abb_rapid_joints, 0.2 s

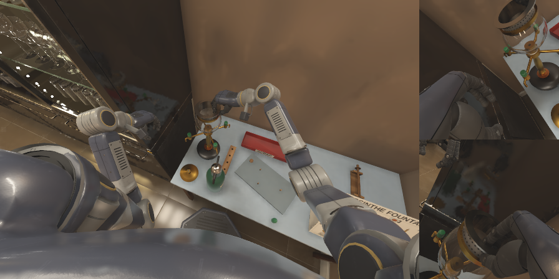R joints 7 43 -39 68 67 -65 -49, 546 75 402, 5 30 -95, 27 92 30, 0, tips 15 39 124, 23 51 125, 6 53 125, -10 43 56, -22 42 51. L joints 67 8 -33 122 29 -98 -32, 385 313 404, 0 0 -100, -98 19 0, 36, tips 15 -21 124, 23 -72 126, 6 -72 125, -10 -41 66, -21 -39 60. Torso joints 831. Base. Head 12 60. Camera 99 14 936, 49 10 -86, 21 -98 0
T_ROB_R: MoveAbsJ [7.2,43.3,-39.4,67.9,67.0,-64.6,-48.6], vmax, fine, tool0;
T_ROB_R: g_MoveTo 0.0;
T_ROB_R: Set_thumb [14.8,38.7,123.8];
T_ROB_R: Set_index [23.1,50.5,125.2];
T_ROB_R: Set_middle [5.7,52.9,124.5];
T_ROB_R: Set_ring [-9.9,43.1,56.1];
T_ROB_R: Set_little [-21.9,41.9,50.6];
T_ROB_L: MoveAbsJ [66.7,7.8,-33.3,121.6,28.9,-97.8,-31.8], vmax, fine, tool0;
T_ROB_L: g_MoveTo 36.5;
T_ROB_L: Set_thumb [15.0,-20.8,123.9];
T_ROB_L: Set_index [23.3,-72.2,125.5];
T_ROB_L: Set_middle [6.1,-72.3,125.3];
T_ROB_L: Set_ring [-9.7,-40.6,65.6];
T_ROB_L: Set_little [-20.9,-39.3,59.5];
Set_torso [831.4];
Set_base [0.0,0.0,0.0];
Set_head [11.9,59.7];

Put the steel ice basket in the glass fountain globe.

T_ROB_R: MoveAbsJ [5.6,46.7,-41.2,66.7,63.4,-67.3,-43.5], vmax, fine, tool0;
T_ROB_R: Set_thumb [18.5,58.5,115.9];
T_ROB_R: Set_index [21.0,40.3,120.8];
T_ROB_R: Set_middle [5.5,45.0,120.6];
T_ROB_R: Set_ring [-10.2,42.6,55.9];
T_ROB_R: Set_little [-21.4,41.5,50.9];
T_ROB_L: g_MoveTo 36.3;
T_ROB_L: Set_thumb [15.2,-20.9,123.9];
T_ROB_L: Set_ring [-9.8,-40.7,65.4];
T_ROB_L: Set_little [-21.4,-39.2,59.2];
Set_head [12.0,59.7];
